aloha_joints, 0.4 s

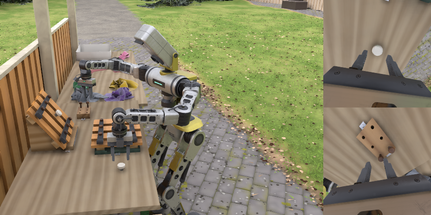R joints 90 84 -78 105 93 -101 -9, 371 -428 120, 0 1 -100, 51 -86 0, 36. L joints 84 42 -78 69 83 -96 -93, 551 299 68, 0 0 -100, -88 48 0, 55. Torso joints 366. Base. Camera 1168 1409 818, -56 -74 -37, -80 61 1
[1.465, 0.729, -1.357, 1.196, 1.444, -1.672, -1.620, 0.50, 1.565, 1.465, -1.366, 1.841, 1.629, -1.760, -0.158, 0.33, 0.366, 0.000, 0.000, 0.000]

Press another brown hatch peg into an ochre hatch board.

[1.465, 0.729, -1.357, 1.196, 1.444, -1.673, -1.620, 0.50, 1.541, 1.486, -1.377, 1.819, 1.610, -1.729, -0.205, 0.33, 0.366, 0.000, 0.000, 0.000]
